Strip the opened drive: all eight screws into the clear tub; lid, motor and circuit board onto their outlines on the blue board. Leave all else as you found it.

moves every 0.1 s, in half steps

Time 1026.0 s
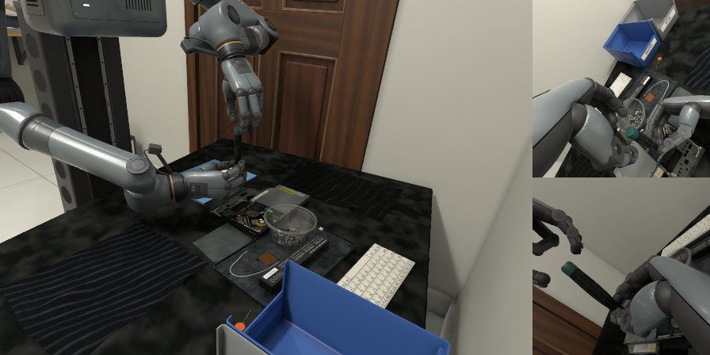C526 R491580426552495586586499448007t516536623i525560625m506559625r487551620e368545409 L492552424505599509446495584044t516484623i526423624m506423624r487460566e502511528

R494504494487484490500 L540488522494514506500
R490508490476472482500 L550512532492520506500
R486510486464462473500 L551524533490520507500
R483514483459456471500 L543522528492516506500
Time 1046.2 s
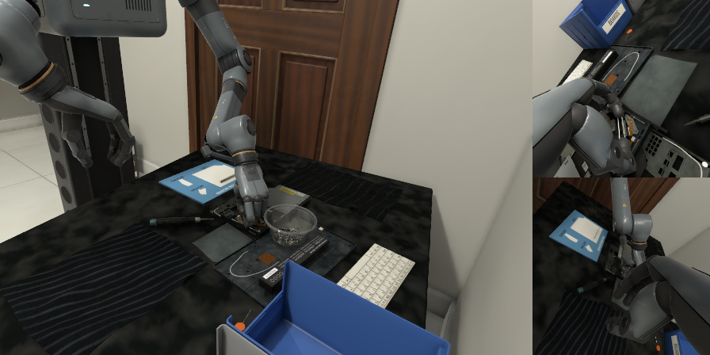C526 R434560380500600500574500567027t517525624i526569625m506569625r485569621e330507372 L499611413501600498458502591018t517477607i526431608m506456572r487460564e482533521

Li500503499m500500497r500500497
Lt501497499m500500497r500500497
Lt501496499m500500497r500500497
Lm500500497
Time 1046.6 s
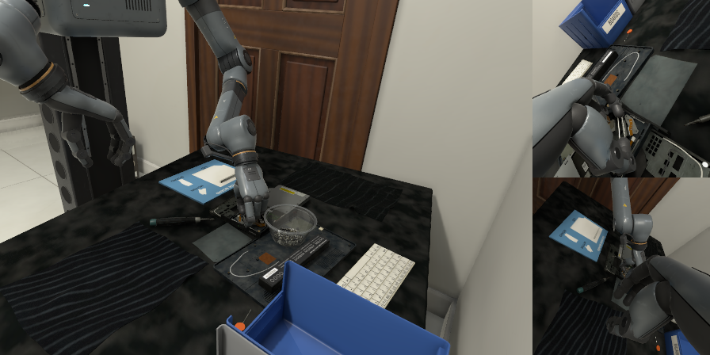C526 R434560380500600500574500567027t517525624i526569625m506569625r485569621e330507372 L499611413501600498458502591017t518477607i526431609m506456568r487460560e482533521

Lt500496499i500504499m500500497r500499498
hold
Lt500497499i500503499r500499499
Lt500498500r500499500
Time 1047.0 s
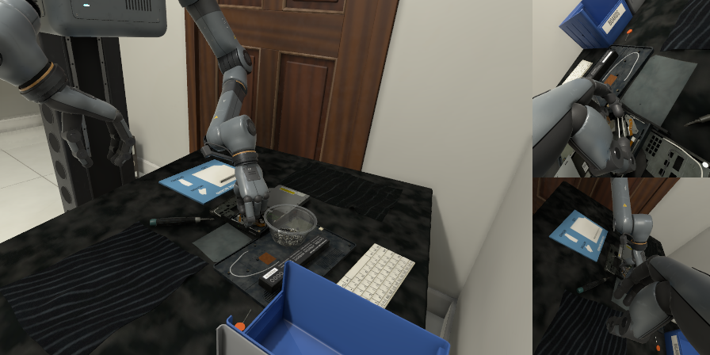C526 R434560380500600500574500567027t517525624i526569625m506569625r485569621e330507372 L499611413501600498458502591017t517477607i526431609m506456566r487459559e482533521

L500498500m500500501r500500501
L500494500m500500502r500500502
L500490500i500502499
L499486501
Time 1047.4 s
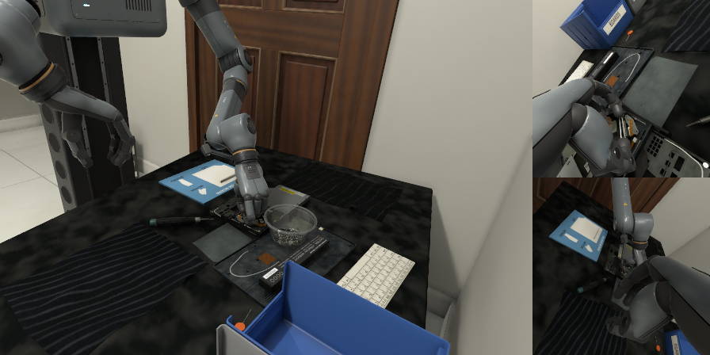C526 R434560380500600500574500567027t517525624i526569625m506569625r485569621e330507372 L499609413501600498458502591017t517477608i526431609m506456567r487458560e483532521

L497484500
L496482501e510492504
L496478501
L496478504
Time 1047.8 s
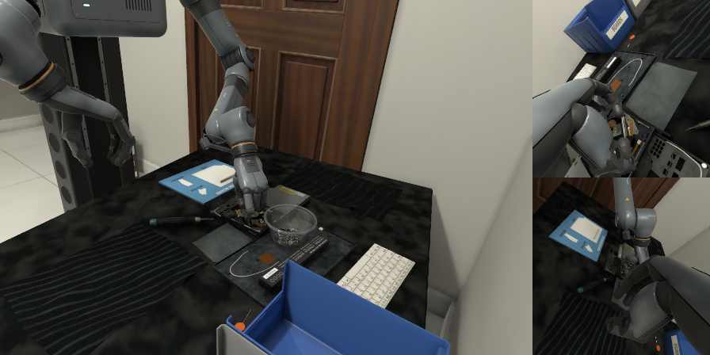C526 R434560380500600500574500567027t517525624i526569625m506569625r485569621e330507372 L498605413501600498458502591017t517477608i526431609m506456568r487458560e484531522

hold
L497496500
hold
hold
